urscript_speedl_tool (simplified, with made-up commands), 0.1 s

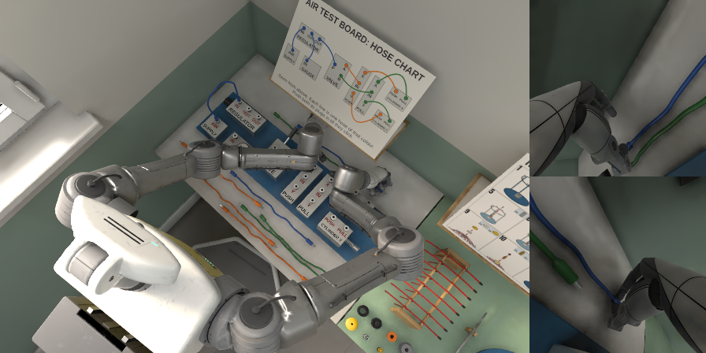R 316 1310 363, 35 86 -36, 73 0 69, 0, tips 18 42 122, 19 65 123, 7 47 77, -11 43 69. L 79 1278 606, -35 88 33, -68 0 -73, 33, tips 14 -17 124, 16 -85 126, 7 -47 80, -11 -44 72. Base. Camera 2036, -7 95 31, 100 7 0

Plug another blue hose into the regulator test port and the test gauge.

right: speedl(in_tool([-0.065, 0.004, 0.022, 0.00, 0.00, 0.00]), a=5)
right: rq_move(255)
right: set_thumb([0.000, -0.019, 0.008])
right: set_index([-0.007, 0.019, 0.016])
right: set_middle([0.001, 0.000, -0.011])
right: set_ring([0.000, 0.001, -0.018])
left: speedl(in_tool([-0.018, 0.006, 0.024, 0.00, 0.00, 0.00]), a=5)
left: rq_move(175)
left: set_thumb([0.000, 0.000, 0.000])
left: set_index([0.000, 0.000, 0.000])
left: set_middle([0.000, 0.000, 0.000])
left: set_ring([0.000, 0.000, 0.000])
set_base([0.000, 0.000, 0.00])
